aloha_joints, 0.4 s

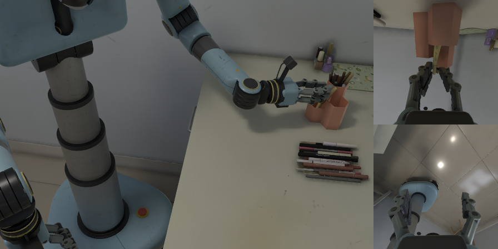R joints 9 0 107 0 -114 0, 402 -241 819, 0 0 -100, 0 -100 0, 104. L joints -11 22 94 -65 -68 -83, 387 585 867, 39 92 -10, -92 39 1, 17. Torso joints 480. Camera 859 -216 1550, -59 41 -70, 57 82 0
[-0.190, 0.389, 1.639, -1.142, -1.185, -1.452, 0.17, 0.153, 0.001, 1.867, 0.000, -1.993, 0.000, 1.00, 0.480]

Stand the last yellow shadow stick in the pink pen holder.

[-0.208, 0.330, 1.771, -1.160, -1.231, -1.567, 0.55, 0.153, 0.001, 1.866, 0.001, -1.993, 0.000, 1.00, 0.480]
